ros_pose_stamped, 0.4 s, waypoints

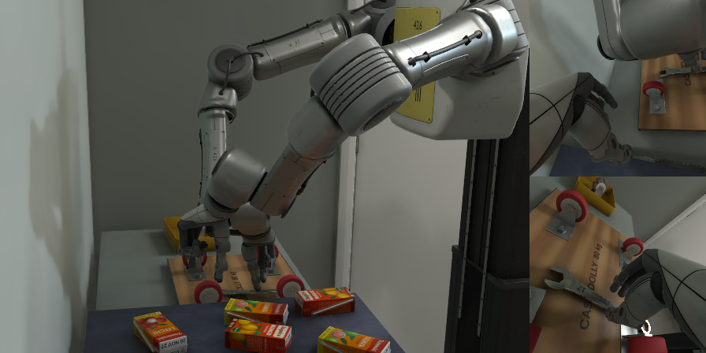R 416 -97 856, -11 -1 -99, -29 -95 5, 25, tips 15 30 134, 26 71 135, 7 71 135, -11 43 71. L 554 100 970, 0 0 -100, -53 85 0, 45, tips 12 -9 133, 16 -94 134, 7 -47 80, -11 -44 71. Base. Camera 688 1297 1445, -19 -95 -24, -98 19 2
right_pose: {position: {x: 0.4155, y: -0.0966, z: 0.8559}, orientation: {x: 0.987, y: -0.150, z: -0.055, w: 0.015}}
right_gripper: {position: 0.0253}
right_thumb: {thumb_x: 0.0151, thumb_y: 0.0298, thumb_z: 0.1342}
right_index: {index_x: 0.0256, index_y: 0.0710, index_z: 0.1353}
right_middle: {middle_x: 0.0068, middle_y: 0.0715, middle_z: 0.1350}
right_ring: {ring_x: -0.0108, ring_y: 0.0434, ring_z: 0.0715}
left_pose: {position: {x: 0.5540, y: 0.1004, z: 0.9705}, orientation: {x: 0.275, y: -0.961, z: -0.001, w: 0.002}}
left_gripper: {position: 0.0455}
left_thumb: {thumb_x: 0.0118, thumb_y: -0.0087, thumb_z: 0.1331}
left_index: {index_x: 0.0164, index_y: -0.0939, index_z: 0.1341}
left_middle: {middle_x: 0.0070, middle_y: -0.0468, middle_z: 0.0797}
left_ring: {ring_x: -0.0108, ring_y: -0.0435, ring_z: 0.0710}
base: {forward: 0.0000, left: 0.0000, turn_left: 0.000}

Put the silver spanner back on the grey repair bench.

right_pose: {position: {x: 0.4156, y: -0.0972, z: 0.8510}, orientation: {x: 0.991, y: -0.121, z: -0.055, w: 0.018}}
right_gripper: {position: 0.0254}
right_thumb: {thumb_x: 0.0150, thumb_y: 0.0299, thumb_z: 0.1342}
right_index: {index_x: 0.0256, index_y: 0.0710, index_z: 0.1352}
right_middle: {middle_x: 0.0069, middle_y: 0.0714, middle_z: 0.1350}
right_ring: {ring_x: -0.0107, ring_y: 0.0434, ring_z: 0.0709}
left_pose: {position: {x: 0.5532, y: 0.0989, z: 0.9706}, orientation: {x: 0.275, y: -0.961, z: 0.000, w: 0.002}}
left_thumb: {thumb_x: 0.0115, thumb_y: -0.0092, thumb_z: 0.1330}
left_index: {index_x: 0.0163, index_y: -0.0942, index_z: 0.1341}
left_middle: {middle_x: 0.0069, middle_y: -0.0470, middle_z: 0.0790}
left_ring: {ring_x: -0.0108, ring_y: -0.0435, ring_z: 0.0711}
